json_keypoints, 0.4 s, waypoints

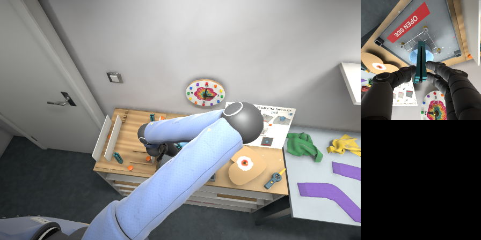R 618 -429 223, 43 -35 -83, 63 77 0, 17, tips 0 -20 176, 15 20 178, -15 19 178. Base. Camera 131 -499 1312, 52 6 -85, 11 -99 0
{"arm": {"points": [565.8, -387.2, 322.4, 605.8, -443.8, 222.6, 629.5, -414.8, 222.8], "thumb": [0.0, -20.2, 175.7], "index": [15.2, 20.2, 177.9], "middle": [-15.2, 19.4, 177.5]}, "base": [0.0, 0.0, 0.000]}

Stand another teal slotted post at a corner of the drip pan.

{"arm": {"points": [488.0, -549.2, 286.8, 550.7, -575.6, 187.4, 556.1, -553.7, 187.5], "thumb": [0.0, 2.2, 165.4], "index": [15.2, 1.1, 170.9], "middle": [-15.2, 1.5, 170.6]}, "base": [0.0, -0.1, 0.000]}
